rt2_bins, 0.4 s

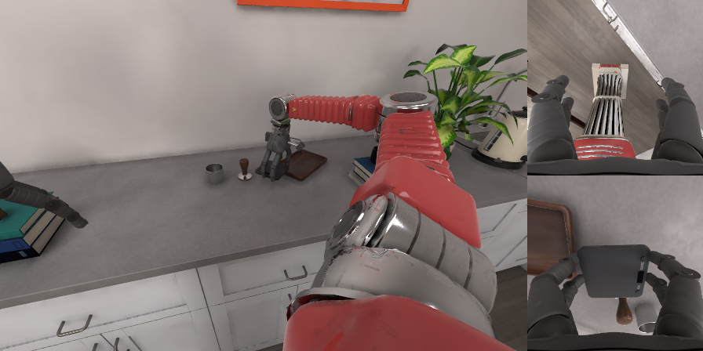R 384 -678 983, 8 0 -100, 0 100 0, 94, tips 18 -56 148, 18 54 147, -18 54 147, -18 -56 147. L 468 -58 1157, 0 0 -100, 0 -100 0, 126, tips 18 74 147, 18 -74 147, -18 -74 147, -18 74 147. Camera 73 -76 1406, 43 -71 -56, -86 -52 0

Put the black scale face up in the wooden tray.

0 110 56 131 127 128 106 96 128 133 127 128 123 126 128 123 126 128 134 126 128 128 128 128 128 128 0 128 128 128 128 128 128 128 128 128 128 128 128
